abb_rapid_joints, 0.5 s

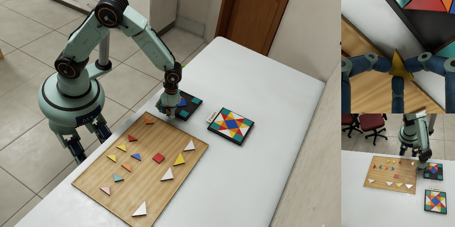R joints -34 21 111 -11 39 10, 356 245 45, 0 -2 -100, 85 52 -1, 18, tips 0 -18 132, 15 8 132, -15 8 132. Torso joints 175. Base. Camera 987 -476 1036, -45 53 -72, 70 71 8
MoveAbsJ [-33.5,21.2,111.5,-10.9,39.1,9.9], vmax, fine, tool0;
g_MoveTo 18.5;
Set_thumb [0.0,-17.6,131.9];
Set_index [15.0,8.4,131.6];
Set_middle [-14.8,8.2,131.8];
Set_torso [175.1];
Set_base [0.0,0.0,0.0];

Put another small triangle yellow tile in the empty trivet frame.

MoveAbsJ [-48.4,26.7,104.7,-12.2,42.5,45.1], vmax, fine, tool0;
g_MoveTo 3.8;
Set_thumb [0.0,-12.6,128.9];
Set_index [7.9,4.4,126.8];
Set_middle [-6.9,4.3,126.7];
Set_base [0.1,0.1,0.0];
